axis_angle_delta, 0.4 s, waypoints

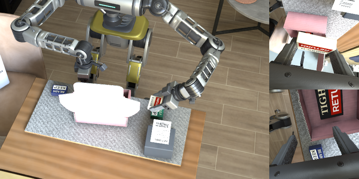R 380 -18 137, 0 0 -100, 99 16 0, 73. L 436 303 179, 2 -70 -71, 100 1 1, 63. Base. Camera 1447 447 1587, -59 -14 -79, -26 97 3

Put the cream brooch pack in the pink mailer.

right position: 0.0 0.0 0.0; rotation: 0.01 -1.00 0.02 0.2
left position: -5.2 -8.6 -0.6; rotation: -0.07 0.07 0.99 5.8; gripper: 6.1
base: 0.0 0.0 0.0
